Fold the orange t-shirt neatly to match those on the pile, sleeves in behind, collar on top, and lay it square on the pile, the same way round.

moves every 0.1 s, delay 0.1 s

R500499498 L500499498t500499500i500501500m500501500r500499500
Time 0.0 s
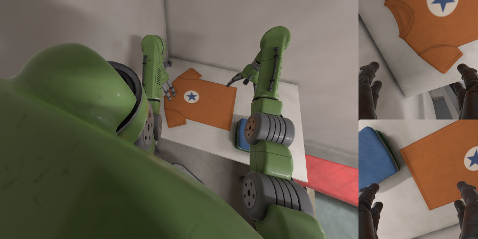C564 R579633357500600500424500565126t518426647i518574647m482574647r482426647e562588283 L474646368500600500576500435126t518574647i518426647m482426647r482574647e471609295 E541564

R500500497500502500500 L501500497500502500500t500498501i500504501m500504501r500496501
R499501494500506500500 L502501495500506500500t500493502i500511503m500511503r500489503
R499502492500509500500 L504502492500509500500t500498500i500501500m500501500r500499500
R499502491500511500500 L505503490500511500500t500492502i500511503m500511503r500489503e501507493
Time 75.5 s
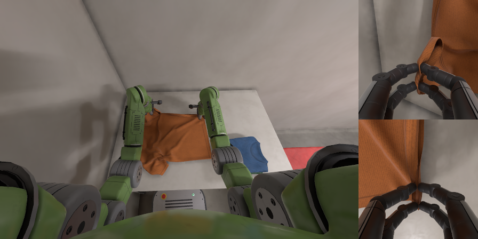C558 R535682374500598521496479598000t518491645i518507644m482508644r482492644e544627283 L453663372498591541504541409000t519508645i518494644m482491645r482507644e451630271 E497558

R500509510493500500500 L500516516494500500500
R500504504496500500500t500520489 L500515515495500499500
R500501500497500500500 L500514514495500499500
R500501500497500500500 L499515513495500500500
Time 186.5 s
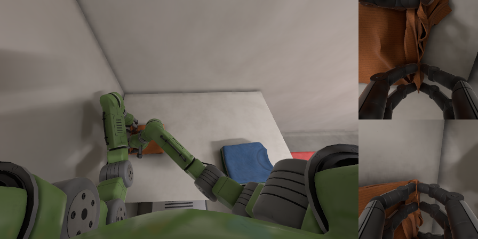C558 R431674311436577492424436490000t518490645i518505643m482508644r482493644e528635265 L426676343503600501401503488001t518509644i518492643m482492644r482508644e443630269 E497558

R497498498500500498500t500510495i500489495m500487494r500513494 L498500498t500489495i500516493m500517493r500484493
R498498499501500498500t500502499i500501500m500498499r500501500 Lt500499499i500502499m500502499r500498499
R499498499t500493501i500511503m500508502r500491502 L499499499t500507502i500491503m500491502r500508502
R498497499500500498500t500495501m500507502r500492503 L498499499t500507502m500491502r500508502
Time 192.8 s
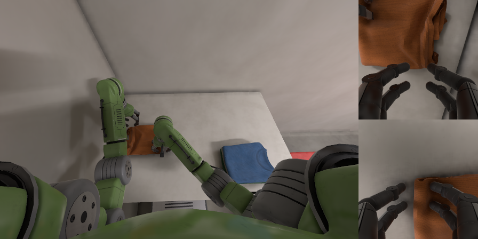C558 R475682315487599500401487496039t518472647i518527646m482527646r482472647e535634261 L432656343501600501401501488028t518522647i518478647m482479646r482522646e444619271 E497558

Rm500501501
Ri500501501 L500499500
Rt500502500i500499501m500498501r500502500
R500503499t500504499i500495499m500495499r500506498
R499504499t500511497i500485496m500484496r500517495
R498504498t500519494i500473491m500473490r500527490
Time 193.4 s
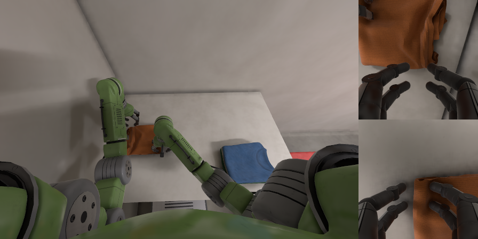C558 R474682315487599500401487496036t518474646i518526646m482526646r482474646e535634261 L432656343501600501401501488028t518522647i518478647m482479646r482522646e444619272 E497558

R498503498t500499501i500502502m500501501r500498502
R498502499t500497503i500504504m500507504r500494504
R498502499t500501501i500498501m500498501r500502501
R498503498t500515495i500482494m500482494r500521492
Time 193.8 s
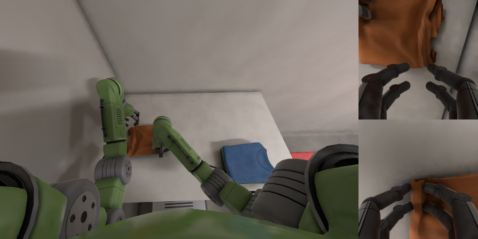C558 R473682315487599500401487496020t518480646i518516644m482516644r482482645e534634261 L432656343501600501401501488028t518522647i518478647m482479646r482522646e444619271 E497558

R497504498t500523490i500472486m500470486r500532484
R498503499t500520491i500474487r500528486
R498503499t500517492m500475487r500526486
R499504498i500477488
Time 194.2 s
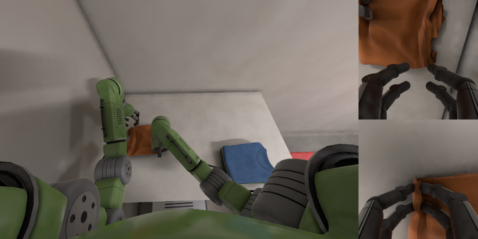C558 R472682315487599500401487496003t518490643i518508642m482509642r482490643e533634262 L432656343501600501401501488028t518522647i518478647m482479646r482522646e444619271 E497558

hold
Ri500476487
hold
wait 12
R502501499499500503500 L509501500500501501500t500501500i500499500m500499500r500501500
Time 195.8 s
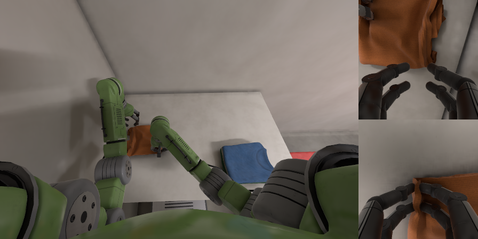C558 R471682315487599500401487496003t518490644i518508642m482509642r482490643e533634262 L432656343500600501401501488028t518522647i518478647m482479646r482522646e444619272 E497558

R503498499499500506500 L517502502500503502500t500502500i500498500m500498500r500502500
R505496499499500508500t500517492r500526486 L521502502499504502500
R504494499500500509500m500475487 L521501502500504502500t500502500i500498500m500497500r500502500
R504495499500500510500r500526486 L522501502500504502500r500502500
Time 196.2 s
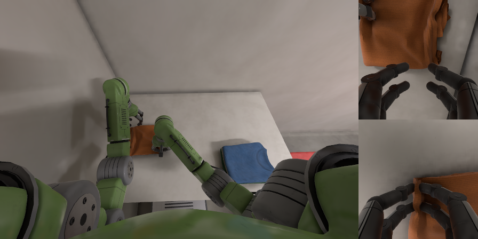C558 R472681315479598499402479496002t518490644i518508643m482509643r482491643e537635259 L438657344498600500400498492031t518524647i518476647m482477646r482523646e447619272 E497558

R503497499500500512500t500517491 L522502502500504501500t500502500i500498500m500498500r500502500
R503499499499500513500t500518491i500475486m500474486r500527485 L525505501500502501500
R503499499499500513500 L528508500500501502500t500502500i500498500m500498500r500502500
R504499499500500513500 L530509500500500502500r500501500
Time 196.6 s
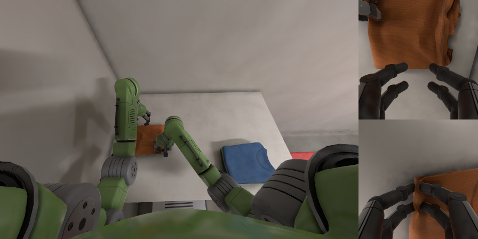C558 R473680315463593498407463496002t518490644i518508643m482509644r482491644e542637255 L448659345496600500400496496035t518526647i518474647m482475646r482525647e450621272 E497558

R504500499500500513500 L531509500500500502500r500502500
R503499499500500513500i500474486m500473485 L531508500500500502500t500501500i500499500r500501500
R502499499500500511500 L530508500500500502500t500501500i500499500m500499500r500502500
R501499500500500507500 L529508500501500502500t500501500i500499500r500501500
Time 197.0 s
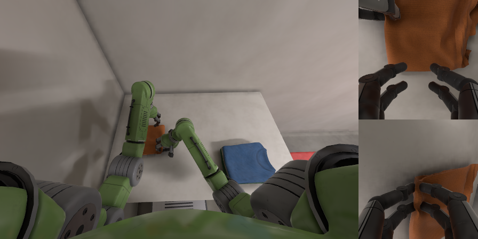C558 R474679315448585498415448496002t518490644i518509644m482509644r482492644e545638251 L459662346492600499400492496038t518527647i518473647m482473646r482527647e454622273 E497558

R501500500t500518491 L528509500500500502500i500499500
Ri500474485 L522510500500500501500
R500500499m500473484r500527484 L514511500500500501500
L509511499
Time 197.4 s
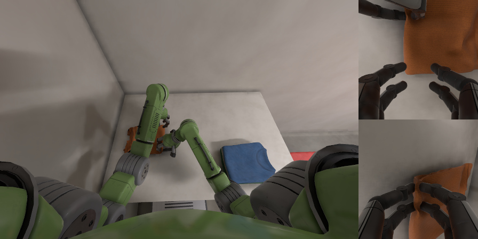C558 R474679315443582498418443496002t518490644i518508644m482509644r482491644e546639250 L471667346489599499401489496040t518528647i518472647m482473646r482528647e458625275 E497558

L508510499501500501500
hold
L502502499
hold
